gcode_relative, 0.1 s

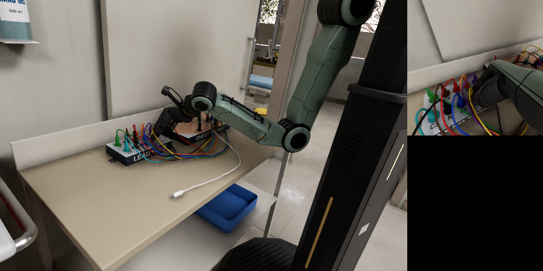R 382 446 65, 22 52 -82, 91 -42 -2, 0, tips 18 43 149, 22 68 151, 8 54 75, -14 52 67. Base. Camera -378 748 424, 76 -51 -40, -52 -85 9

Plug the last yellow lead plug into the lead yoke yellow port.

G91 G1 X-0.1 Y-0.5 Z-0.4 A-0.1 B0.0 C1.4 S0.0
M100 (thumb) 0.3 2.5 -2.1
M100 (index) 0.2 -2.3 -2.1
